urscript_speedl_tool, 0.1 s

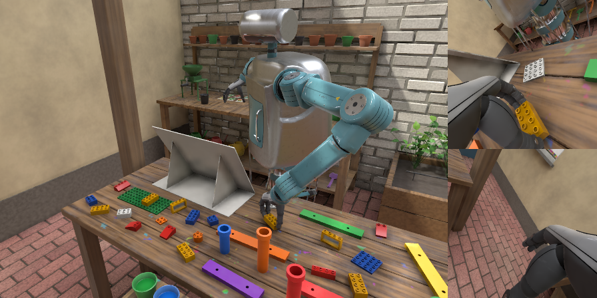R 56 438 1769, 0 100 0, -100 0 7, 96, tips 15 -12 123, 21 106 124, 4 106 125. L 154 625 826, 0 100 0, 42 0 -91, 57, tips 15 -7 125, 23 -80 125, 6 -79 125. Base. Camera 654, -1 40 92, 100 2 0

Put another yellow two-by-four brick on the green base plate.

speedl(in_tool([0.000, 0.000, 0.000, 0.00, 0.00, 0.00]), a=5) # right
rq_move(0) # right
set_thumb([0.000, 0.000, 0.000]) # right
set_index([0.000, 0.000, 0.000]) # right
set_middle([0.000, 0.000, 0.000]) # right
speedl(in_tool([-0.032, -0.006, -0.198, 0.01, 0.01, 0.46]), a=5) # left
rq_move(143) # left
set_thumb([0.000, 0.000, 0.000]) # left
set_index([0.000, 0.000, 0.000]) # left
set_middle([0.000, 0.000, 0.000]) # left
set_base([0.000, 0.000, 0.00])
